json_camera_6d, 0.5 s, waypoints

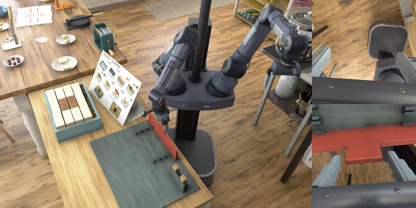R 36 111 1568, 13 65 75, -47 -62 62, 78. L 570 -89 1340, -2 72 70, -100 -4 1, 110. Base. Camera 1314, 2 -72 -70
{"right": {"position": [0.036, 0.111, 1.568], "rotation": [-0.874, 0.433, -0.221, -0.468, -0.625, 0.625], "gripper": 0.078}, "left": {"position": [0.570, -0.089, 1.340], "rotation": [-0.036, 0.696, -0.717, -0.999, -0.037, 0.013], "gripper": 0.110}, "base": [0.000, 0.000, 0.000]}

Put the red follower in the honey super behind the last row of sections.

{"right": {"position": [0.036, 0.117, 1.575], "rotation": [-0.873, 0.436, -0.219, -0.468, -0.623, 0.627], "gripper": 0.078}, "left": {"position": [0.571, -0.089, 1.340], "rotation": [-0.036, 0.696, -0.718, -0.999, -0.037, 0.014], "gripper": 0.110}, "base": [0.000, 0.000, 0.000]}
